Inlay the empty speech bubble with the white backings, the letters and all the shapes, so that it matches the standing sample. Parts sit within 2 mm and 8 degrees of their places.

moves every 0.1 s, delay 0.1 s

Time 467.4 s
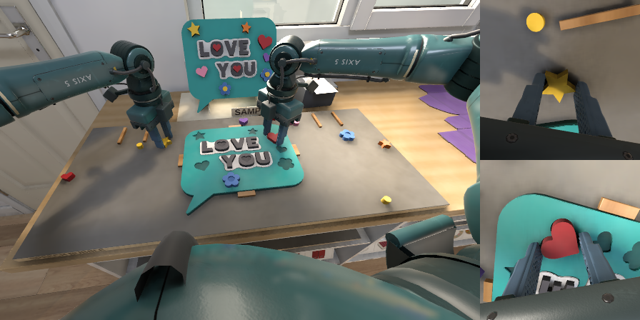C548 R524591352499600500558500418043e590528318 L447593349500600500529500596034e406533286 E484548

R500484502500499500500 L502483501500501500504
R501483512500492500500 L510479503500508500500
R502489524500484500485 L522481505500517500500
R504496538500475500500 L534487508500526500500
R505499545501469500500 L541493510500532500500
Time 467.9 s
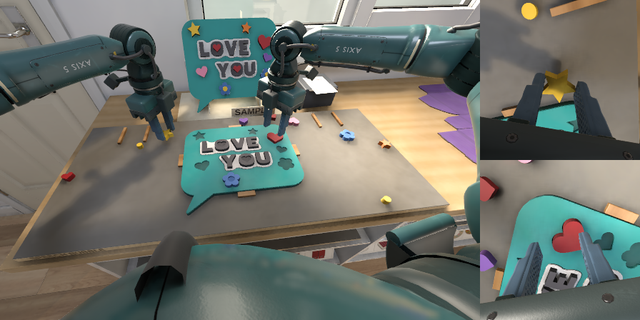C548 R525585357499600500567500426039e589527318 L451586350500600500540500592034e410530287 E484548

R505500544501470499500 L541502510500532500500
R504500538501474499500 L534510509500527500500
R503500526501482500500 L523513506500519500500
R502500516501489500500 L513511503500511500500
L506506501501505500500
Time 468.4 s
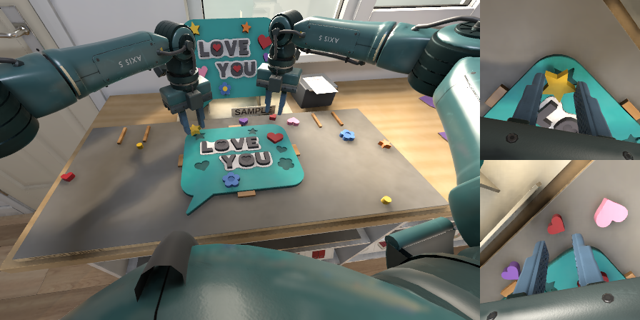C548 R527585377500600500593500464028e579529323 L469587355500600499579500561034e426531293 E484548

R500500502 L502502501
R500500500500500500500
hold
R500501500
R500507500 L500502500
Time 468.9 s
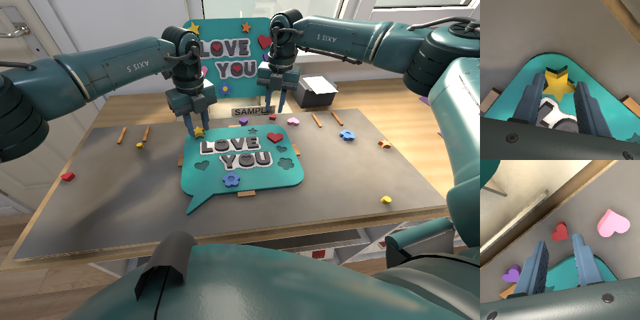C548 R528585379500600500595500468028e577529323 L471589355500600500582500558034e427532294 E484548

R500514501 L500505501
R501516501e499503501 L500506501
R500513501 L500506500
R500508500 L500505500
R500505500 L499505500
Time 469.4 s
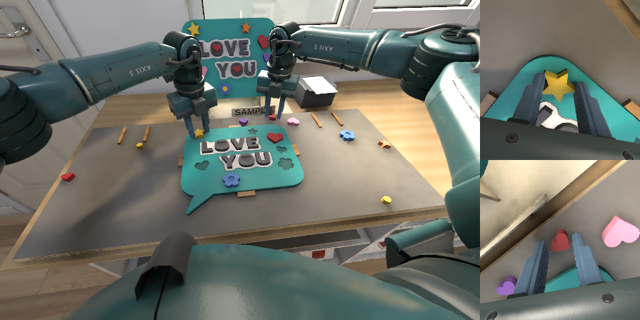C548 R528591379500600500595500468028e577531324 L471591355500600500582500558034e428533294 E484548

hold
hold
hold
R500500500
R500500500500500500485 L500501500500500500510
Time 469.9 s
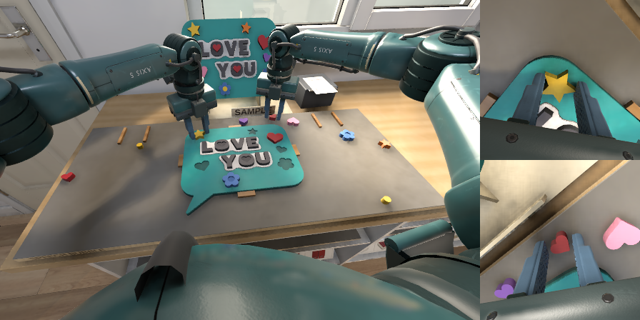C548 R528592379500600500595500468028e577531324 L471592355500600500582500558034e427534294 E484548

L500501500500500500505
hold
L500500500
hold
R500500500500500500493
R500500500500500500504
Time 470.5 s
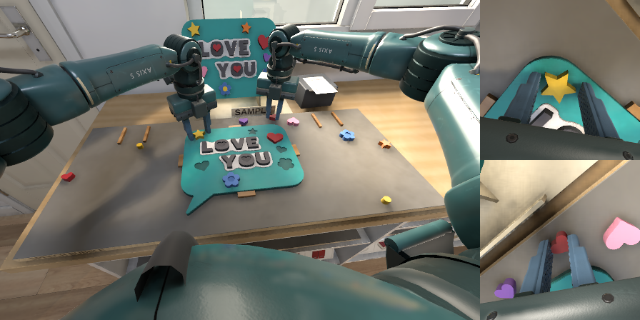C548 R528592379500600500595500468019e577531323 L471592355500600500582500558044e427534294 E484548

hold
R500499500 L500498500
R500492500 L500491500
R498483499500501500500 L498484500
R490479492500503500500 L487482497500502500500
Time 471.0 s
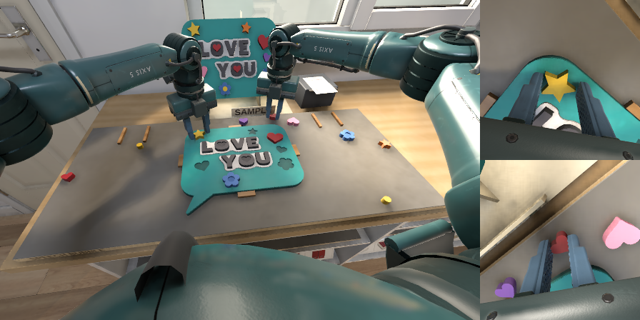C548 R528591379500600500595500468019e577531323 L471591355500600500582500558039e427533294 E484548

R480481483500505500500 L473485493500504500484
R469489473500508500500 L456490490500507500500
R461496466500510500500 L446494487500509500500
R458500463500511500500 L441496486500510500500e453495478
R457501463499511500500 L442497485499510500500e458495477
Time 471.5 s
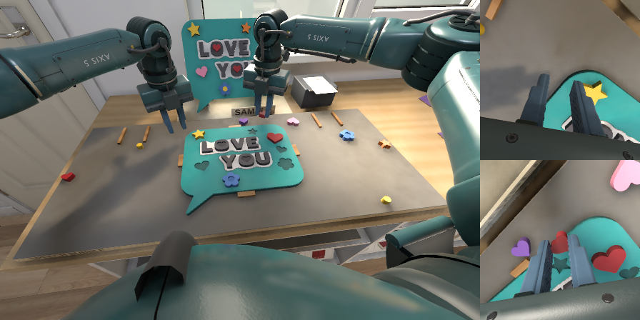C548 R516584369500600501590500457019e575527324 L454584351500600500587500550023e412530288 E484548

R458501463499511500500 L448497487499509500500
R459500464500511500500 L457498489499507500500
R463500468500510501500 L471498492500505500500
R469500473500508501500e478494502 L483499496500503500500
R479504481500506500500 L493500499
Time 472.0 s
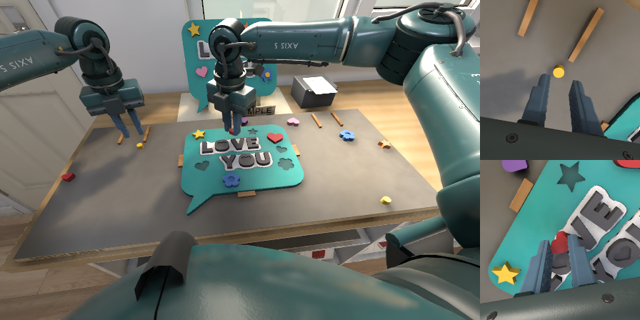C548 R494584350500600501580500441019e564525326 L430583345501600500593499537023e395529278 E484548

R488506489
R495505496
R499502499 L501500500
hold
hold
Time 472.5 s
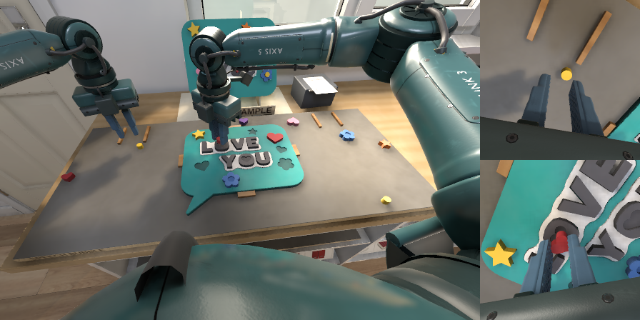C548 R487585345500600501577500436019e559524326 L428583345501600500593499536023e394529277 E484548

R500502501499501501500
R500505502
R501506501
R501506500
R500505500
R500505500
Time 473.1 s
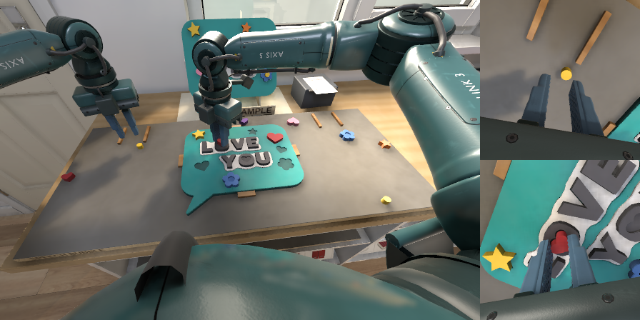C548 R487588345499600500577500436019e560525326 L428583345501600500593499536023e394529277 E484548

hold
hold
R500501500500500500510
R500501500500500499505
hold
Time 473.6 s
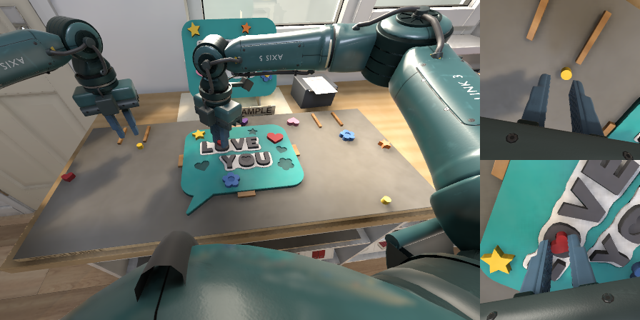C548 R487589345499600500577501436023e559526326 L428583345501600500593499536023e394529277 E484548

R500500500500500500500
hold
hold
R500498500 L500501500
R500491500 L503506500
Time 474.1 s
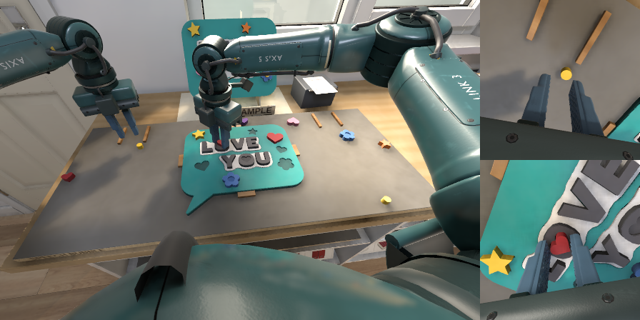C548 R487589345500600500577500436024e559526326 L428583345501600500593499536023e394529277 E484548

R501484502500498500513 L507511501
R507485513500489500500 L507510501
R514491527500479500500 L504505501
R521496541500467500500
R526499549500459500500
